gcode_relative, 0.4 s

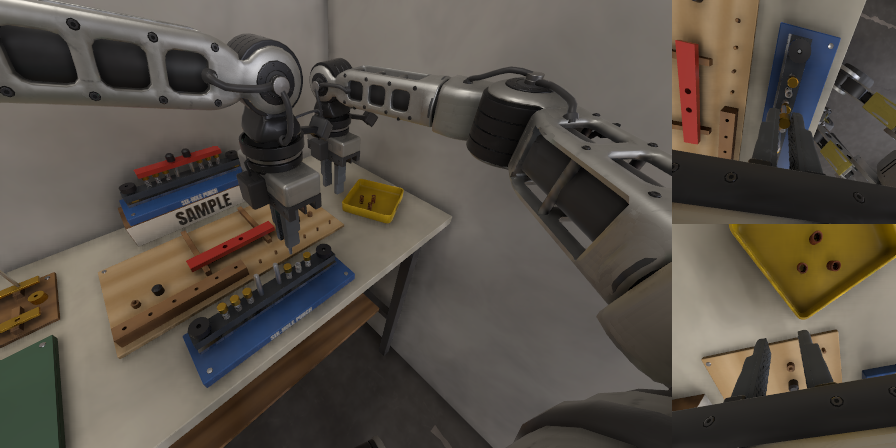R 585 -205 60, 0 0 -100, -94 -33 0, 30. L 403 -65 116, 0 0 -100, -94 -33 0, 11. Base. Camera 118 -31 385, 70 -27 -67, -36 -93 0

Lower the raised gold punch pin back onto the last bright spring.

T1 G91 G1 X0.2 Y-0.3 Z-0.2
T2 G91 G1 X-2.2 Y-7.6 Z-13.8 A0.0 B0.0 C0.0 S0.4
